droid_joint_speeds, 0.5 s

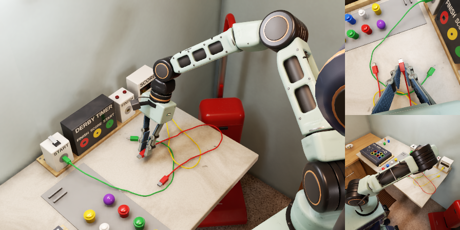R joints 24 60 46 89 -24 47 -81, 556 164 57, -8 36 -93, 97 23 0, 15. Torso joints 420. Base. Camera -201 558 1035, 60 -39 -70, -55 -84 0

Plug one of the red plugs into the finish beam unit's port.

[-0.13, -0.27, -0.37, 0.13, 0.30, -0.53, 1.06, 1.00, 0.000, 0.000, 0.000, 0.000]
